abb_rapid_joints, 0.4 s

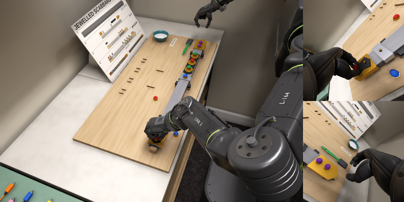R joints 85 92 -108 122 49 -42 48, 431 -385 125, 0 -1 -100, 100 1 0, 28, tips 12 19 104, 20 59 105, 6 60 105, -9 34 55, -18 33 50. L joints 76 79 -113 128 16 -52 82, 420 309 69, 6 6 -100, -100 -1 -6, 11, tips 13 -27 104, 20 -50 105, 5 -51 105, -9 -36 47, -18 -35 43. Torso joints 734. Base. Camera 237 763 744, 28 -64 -71, -93 -37 -3
T_ROB_R: MoveAbsJ [85.4,92.0,-107.9,122.0,49.2,-42.0,48.1], vmax, fine, tool0;
T_ROB_R: g_MoveTo 28.2;
T_ROB_R: Set_thumb [12.5,18.9,104.3];
T_ROB_R: Set_index [19.8,59.2,105.0];
T_ROB_R: Set_middle [5.7,60.3,105.3];
T_ROB_R: Set_ring [-8.6,33.5,55.5];
T_ROB_R: Set_little [-18.0,32.9,49.9];
T_ROB_L: MoveAbsJ [75.7,79.3,-113.1,128.2,16.5,-51.5,81.6], vmax, fine, tool0;
T_ROB_L: g_MoveTo 11.0;
T_ROB_L: Set_thumb [12.6,-27.0,104.3];
T_ROB_L: Set_index [20.4,-49.9,105.4];
T_ROB_L: Set_middle [5.2,-51.1,104.8];
T_ROB_L: Set_ring [-8.9,-36.1,46.7];
T_ROB_L: Set_little [-18.4,-35.0,42.7];
Set_torso [733.8];
Set_base [0.0,0.0,0.0];

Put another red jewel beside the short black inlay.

T_ROB_R: MoveAbsJ [85.4,91.9,-107.9,122.0,49.2,-42.1,48.1], vmax, fine, tool0;
T_ROB_R: g_MoveTo 28.5;
T_ROB_R: Set_thumb [12.4,19.2,104.3];
T_ROB_R: Set_middle [5.7,60.9,105.2];
T_ROB_R: Set_ring [-8.6,33.4,55.5];
T_ROB_R: Set_little [-17.5,33.2,49.0];
T_ROB_L: MoveAbsJ [75.5,79.0,-113.2,127.9,16.3,-51.5,81.8], vmax, fine, tool0;
T_ROB_L: g_MoveTo 16.8;
T_ROB_L: Set_thumb [12.4,-24.3,104.4];
T_ROB_L: Set_index [20.6,-52.3,105.4];
T_ROB_L: Set_middle [4.9,-53.6,104.7];
T_ROB_L: Set_ring [-8.7,-35.8,46.8];
T_ROB_L: Set_little [-18.0,-34.9,42.7];
Set_base [-0.1,-0.1,0.0];
